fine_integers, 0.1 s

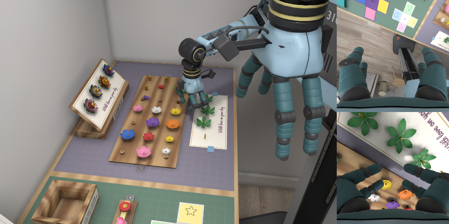R 286 -337 31, -1 1 -100, -25 97 1, 37, tips 19 -27 112, 19 26 112, -19 26 112, -19 -26 112. L 330 220 440, 0 0 -100, 0 -100 0, 112, tips 19 66 131, 19 -66 131, -19 -66 131, -19 66 131. Base. Camera 534 523 715, -15 -77 -62, -98 20 -2
28604,-33706,3121,3975,-31112,-151,3655,1858,-2655,11162,1857,2619,11169,-1857,2594,11157,-1857,-2589,11156,32970,21990,44036,-31415,-1,33,11170,1859,6610,13104,1857,-6609,13104,-1857,-6609,13104,-1857,6613,13102,0,0,0

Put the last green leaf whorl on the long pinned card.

29591,-39975,3167,5349,-30932,-12,3449,1857,-2657,11211,1857,2621,11194,-1857,2589,11177,-1857,-2587,11178,32968,21970,44045,-31401,0,12,11170,1859,6611,13104,1857,-6609,13104,-1857,-6609,13104,-1857,6614,13101,-22,8,0
